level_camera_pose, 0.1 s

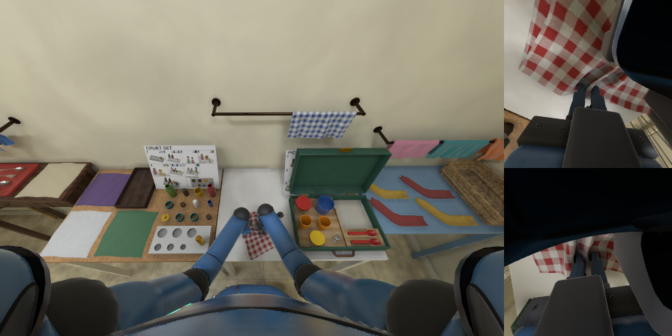R 65 948 316, 1 100 -3, -48 3 87, 15. L -47 948 303, 0 100 0, 48 0 -88, 15. Base. Head 0 50. Camera 962, 0 78 62, 100 0 0
R516737329501600497452503587015 L488737326500600500548500412015 B500500500 E500500

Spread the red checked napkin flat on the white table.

R516737330501600496452504587016 L488737326500600499548500412015 B501500501 E499500
